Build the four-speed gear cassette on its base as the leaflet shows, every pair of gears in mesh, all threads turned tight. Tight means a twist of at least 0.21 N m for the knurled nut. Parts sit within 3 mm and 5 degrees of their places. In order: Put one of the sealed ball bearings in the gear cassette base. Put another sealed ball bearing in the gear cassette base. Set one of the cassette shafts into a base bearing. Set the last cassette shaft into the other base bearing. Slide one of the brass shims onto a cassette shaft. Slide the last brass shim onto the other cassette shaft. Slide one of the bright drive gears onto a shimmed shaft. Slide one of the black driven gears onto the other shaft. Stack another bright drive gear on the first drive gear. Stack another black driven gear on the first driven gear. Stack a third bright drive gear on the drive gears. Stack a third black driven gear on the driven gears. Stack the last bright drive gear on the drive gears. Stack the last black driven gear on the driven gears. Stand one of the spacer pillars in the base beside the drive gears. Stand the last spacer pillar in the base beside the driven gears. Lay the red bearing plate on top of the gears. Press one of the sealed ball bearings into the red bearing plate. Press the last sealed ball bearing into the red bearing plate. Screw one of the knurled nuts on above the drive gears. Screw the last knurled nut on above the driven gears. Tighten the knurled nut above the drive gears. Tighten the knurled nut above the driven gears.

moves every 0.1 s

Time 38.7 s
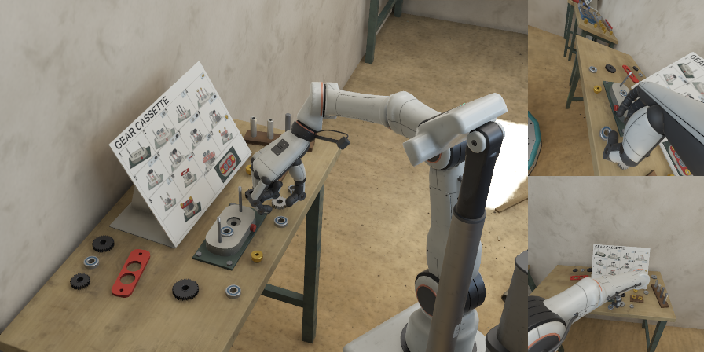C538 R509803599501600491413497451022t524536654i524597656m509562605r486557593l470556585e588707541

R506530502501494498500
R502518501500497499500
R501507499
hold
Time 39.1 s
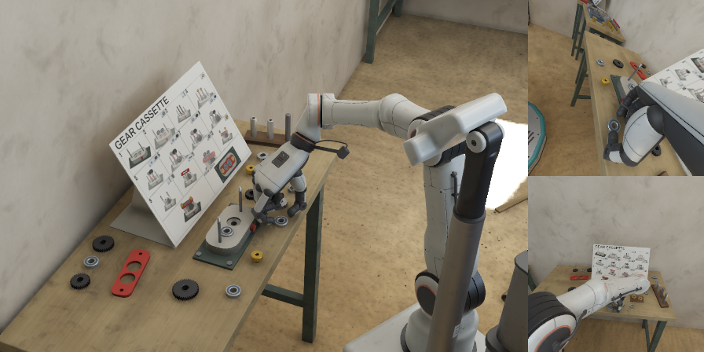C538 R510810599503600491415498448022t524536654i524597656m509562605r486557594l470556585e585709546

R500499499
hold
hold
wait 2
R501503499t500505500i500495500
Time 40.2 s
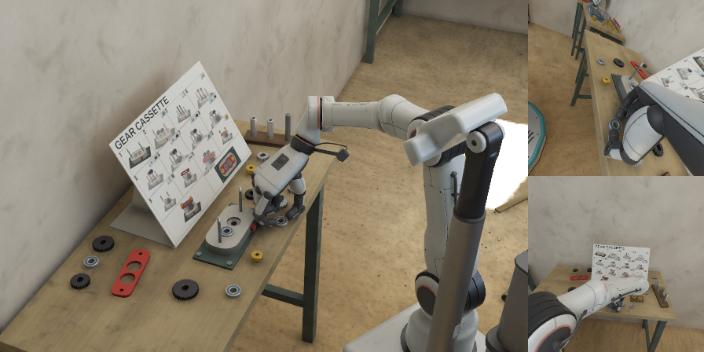C538 R510812599503600491415498448014t524541655i524590657m509561605r486557594l470556585e585709546

R501499500t500502498i500497498m500500498r500500498l501500498
Rm500500496r500500496l501500496
R501498500t501504499i501496499m500500495r500500496
Ri501495499m500500495r500500496l500500496
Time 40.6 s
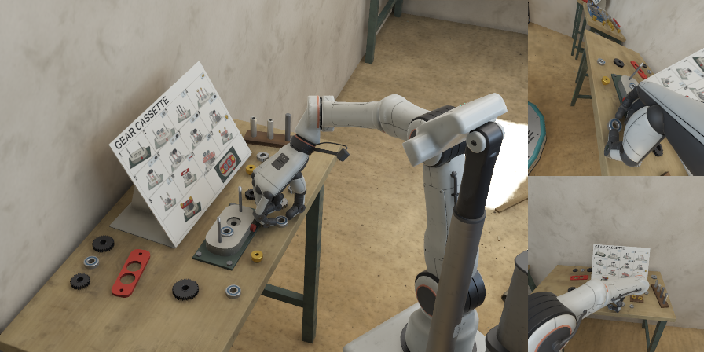C538 R510812599503600491415498448014t524540654i525590656m509562600r486557590l470556581e585709546

R501498500t501505499m500500495r500500496l501501496
R501498500t500504499i500496499m500500496r500500496
R501497499m500500496r500501496l500501497
R500495499m500501497
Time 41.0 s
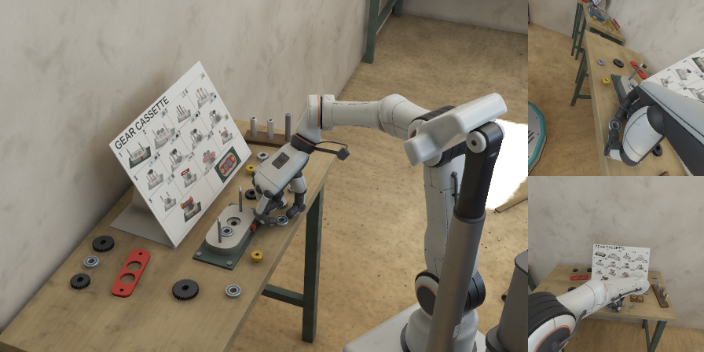C538 R510811599503600491415498448014t524540655i525589657m509562595r486557584l470557576e585709546

R500491499m500501497r499502498l500501498
R500486500501501500500
R499476499501503500500
R496466498500505500500
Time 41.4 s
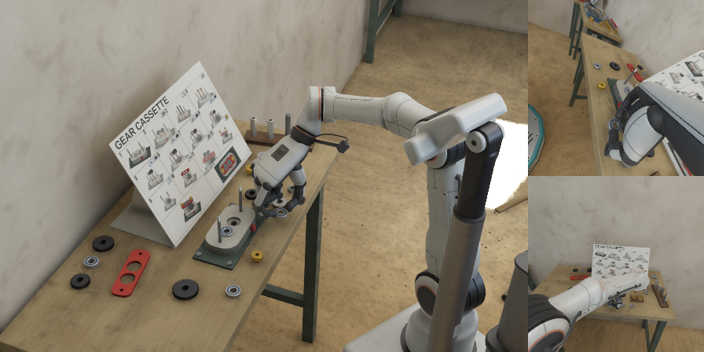C538 R509803599503600492413498451014t524540655i525589657m509563592r486559583l469558575e587708543

R490460496500506500500
R481459494499506500500i501496498r500501499
R470468491500507500500t500505498i501495497m500501499r500502498l500501499
R461482489500507500500t500506498i501494497m500501498l500501498
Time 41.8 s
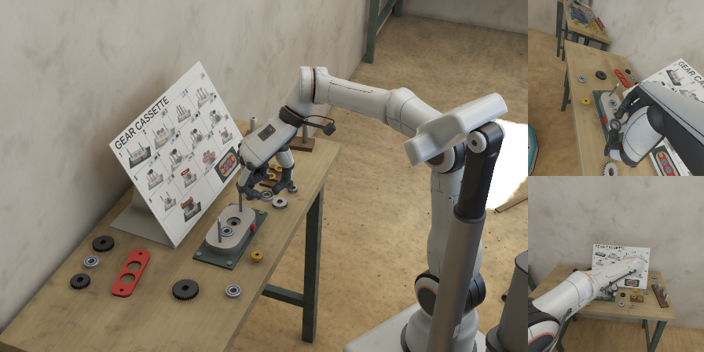C538 R499788596503600492409499460015t524540655i525589657m509563592r486560582l469559574e588707539

R458500488500507501500t500507498m500501498r500501498l500501498
R460515489500507501500i501493497m500500498r499501498
R469526492500507501500t501508497i502492497
R480529495500506502500m500500499
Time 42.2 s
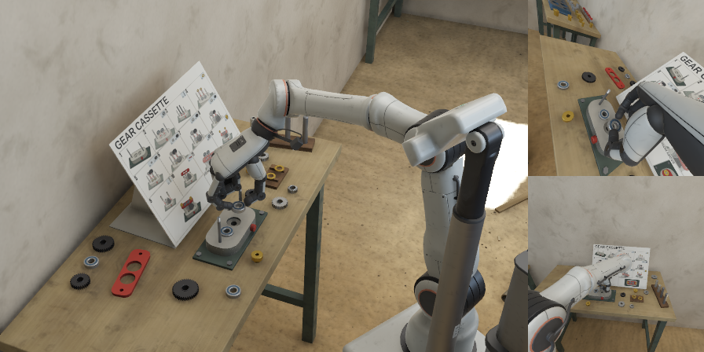C538 R483795592503600491405500469015t524540655i525589657m509564589r485561580l469559573e583708541

R491524497i501492497
R498516499501502502500
R502508500
hold
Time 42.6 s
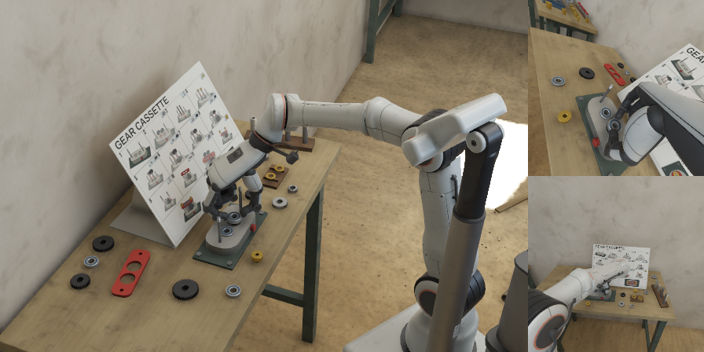C538 R481801591501600492404499472015t524540655i525589657m509564589r485561580l469559573e582709542

Rt500507497i501493497l500500499
Rt500505498i501496498
Rt500504498m500500501l501500500
Rm500500502r500499501l501499502
